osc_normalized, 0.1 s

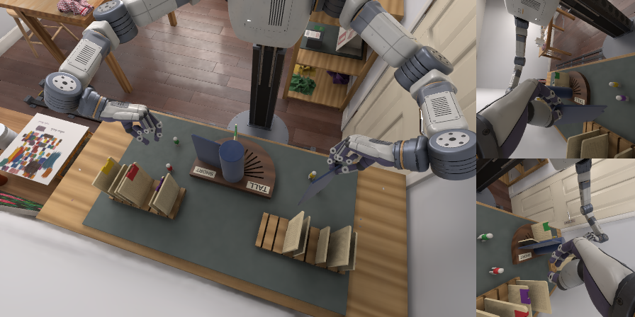R 641 -215 1110, 31 42 -85, -65 75 13, 16, tips 15 31 124, 24 62 125, 6 62 125, -10 40 66, -21 39 60. L 609 298 1139, 35 -40 -85, 68 73 -6, 0, tips 16 -38 124, 25 -52 126, 6 -54 125, -10 -42 56, -22 -42 51. Base. Camera 910 128 1678, -43 -13 -89, -27 96 -1

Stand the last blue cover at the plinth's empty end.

[0.039, -0.035, -0.006, -0.017, 0.021, -0.100, 0.67, 0.000, 0.000, 0.000, 0.000, 0.000, 0.000, 0.000, 0.000, 0.000, 0.000, 0.000, 0.000, 0.000, 0.000, 0.000, -0.018, -0.077, -0.018, 0.002, -0.012, -0.113, 1.00, 0.000, 0.000, 0.000, 0.000, 0.000, 0.000, 0.000, 0.000, 0.000, 0.000, 0.000, 0.000, 0.000, 0.000, 0.000, 0.000, 0.000, 0.000]
